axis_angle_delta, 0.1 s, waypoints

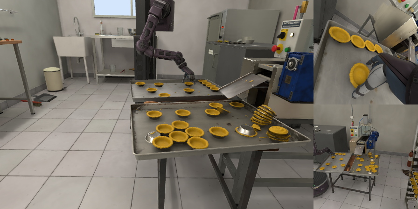R 336 -232 32, 0 0 -100, 99 -15 0, 54, tips 12 -6 105, 13 85 105, 5 37 62, -8 34 56, -18 33 50. Base. Camera 561 -1525 359, -32 87 -37, 94 35 2

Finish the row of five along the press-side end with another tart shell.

position: 0.0 -0.1 -1.0; gripper: 5.4; thumb: 0.0 0.0 0.0; index: 0.0 0.0 0.0; middle: 0.0 0.0 -0.1; ring: 0.0 -0.1 -0.1; little: 0.0 0.0 -0.1
base: 0.0 0.0 0.0
